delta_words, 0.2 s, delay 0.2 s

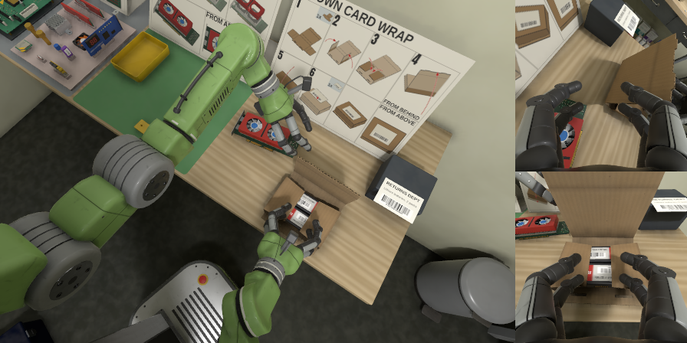R 109 662 122, 46 51 72, 84 -1 -54, 56, tips 18 -36 147, 18 36 147, -18 36 146, -18 -36 147. L 117 610 313, 56 72 -42, -16 -40 -90, 56, tips 18 36 147, 18 -36 147, -18 -36 146, -18 35 147. Base. Camera 717, 2 94 35, 100 -2 0

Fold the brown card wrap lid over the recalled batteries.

R right 1 down 9 tipleft 1 open 1t500500500i500499500m500499501r500499501 L right 39 down 13 near 23 tipnear 9 ccw 4 tipleft 12 open 1t500500500i500500500r500500500 B500500500
